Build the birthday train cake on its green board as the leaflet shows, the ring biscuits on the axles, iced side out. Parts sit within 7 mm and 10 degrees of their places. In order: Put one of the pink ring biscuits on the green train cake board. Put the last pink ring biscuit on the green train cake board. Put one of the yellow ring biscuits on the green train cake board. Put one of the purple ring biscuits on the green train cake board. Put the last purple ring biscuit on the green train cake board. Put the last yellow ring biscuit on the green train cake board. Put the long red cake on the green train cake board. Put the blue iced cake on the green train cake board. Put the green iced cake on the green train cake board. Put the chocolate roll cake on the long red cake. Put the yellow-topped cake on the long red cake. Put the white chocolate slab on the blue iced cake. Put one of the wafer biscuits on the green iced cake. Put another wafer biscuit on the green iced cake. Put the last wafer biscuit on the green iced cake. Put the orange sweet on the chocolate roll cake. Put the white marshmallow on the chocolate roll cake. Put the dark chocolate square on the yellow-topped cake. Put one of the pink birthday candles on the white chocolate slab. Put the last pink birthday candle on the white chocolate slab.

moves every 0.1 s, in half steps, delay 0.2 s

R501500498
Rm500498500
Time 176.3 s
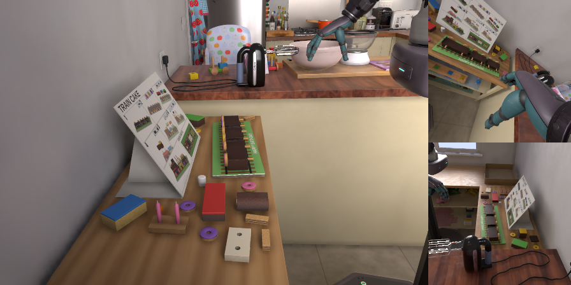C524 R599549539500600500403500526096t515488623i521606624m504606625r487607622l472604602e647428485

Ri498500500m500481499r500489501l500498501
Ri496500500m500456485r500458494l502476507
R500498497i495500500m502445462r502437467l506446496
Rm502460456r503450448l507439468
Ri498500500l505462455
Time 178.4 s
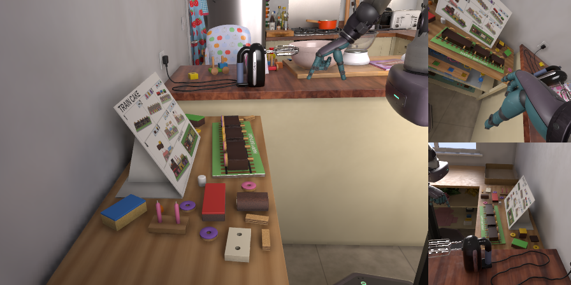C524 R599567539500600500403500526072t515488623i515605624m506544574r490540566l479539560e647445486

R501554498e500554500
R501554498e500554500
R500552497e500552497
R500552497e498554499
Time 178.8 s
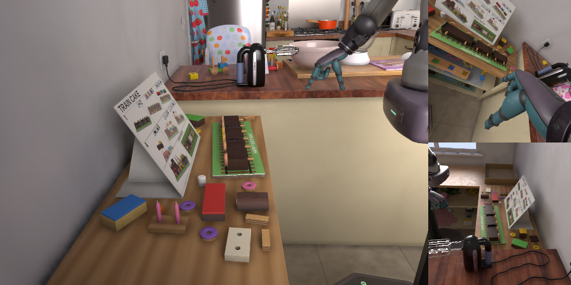C524 R599576539500600500403500526072t515488623i515605624m506544574r490540566l479539560e647454486

R500554497e500554500
R501554498e500554500
R501554498e500554500
R500550500e500554497
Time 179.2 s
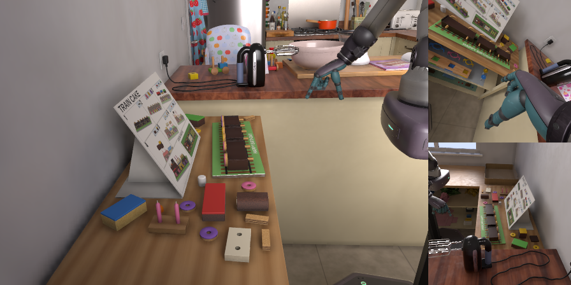C524 R599584539500600500403500526072t515488623i515605624m506544574r490540566l479539560e647463486

R498554499e500556500
R498554499e500556500
R501554498e500554500
R501552498e500552500
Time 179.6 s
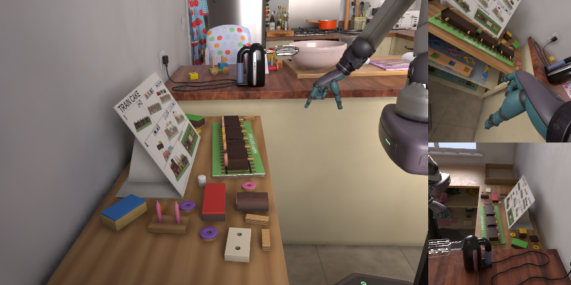C524 R599594539500600500403500526072t515488623i515605624m506544574r490540566l479539560e647472486

R501546498e498550496
R500538497e495544489
R498526499e495532489
hold
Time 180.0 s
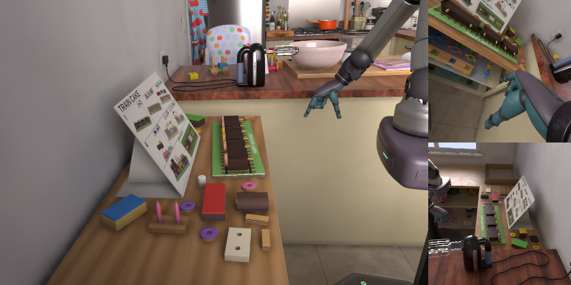C524 R599603539500600500403500526072t515488623i515605624m506544574r490540566l479539560e647481486

hold
R501502498
hold
hold
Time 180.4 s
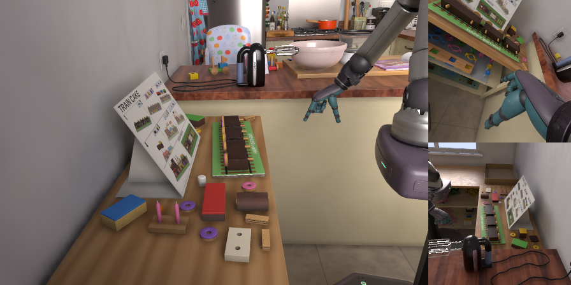C524 R599606539500600500403500526072t515488623i515605624m506544574r490540566l479539560e647485485

hold
R471500472496488499500t500506502i500494502
R442502444490476497500t500512501i500489501
R415502417484464496500i500488501
R406502405482460494500t500511500i500489500
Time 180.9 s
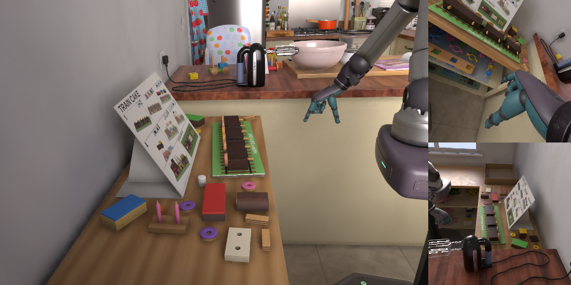C524 R597606537500600499403500523067t515491624i515602625m506544574r490540566l479539560e646485485

R403502398482458494500t500504500i499500500
R403502396482458494500t500511501i500489501m500500499r500500499l500500499
R402500393480456493500t500505500i500496500m501500500r500499500
R402498393480456493500i500498500
